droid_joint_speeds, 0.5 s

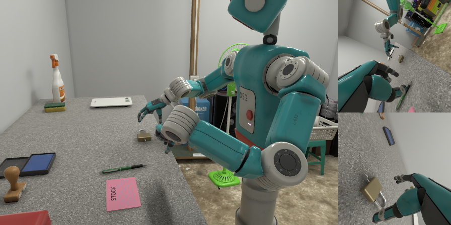R joints 17 59 -27 133 16 -80 46, 335 -219 73, 17 -25 -95, 98 0 18, 63, tips 10 -8 81, 15 70 82, 4 70 83, -7 27 42, -14 25 38. L joints 35 34 -25 103 92 -77 -59, 330 58 97, 13 -37 -92, 6 93 -36, 12, tips 10 -16 82, 10 -46 83, 4 -29 49, -6 -26 43, -14 -26 39. Torso joints 433. Camera 449 647 372, -20 -94 -29, -98 21 1

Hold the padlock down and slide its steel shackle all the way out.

[-0.23, 0.14, 0.07, 0.31, -0.24, -0.05, 0.21, 0.00, 0.000, 0.000, 0.000, 0.000, 0.000, 0.000, 0.000, 0.000, 0.000, 0.000, 0.000, 0.002, 0.000, 0.000, 0.000, 0.00, 0.00, 0.00, -0.01, 0.00, 0.00, 0.00, 0.82, 0.000, 0.000, 0.000, 0.000, 0.000, 0.000, 0.000, 0.000, 0.000, 0.000, 0.000, 0.000, 0.000, 0.000, 0.000, 0.000]
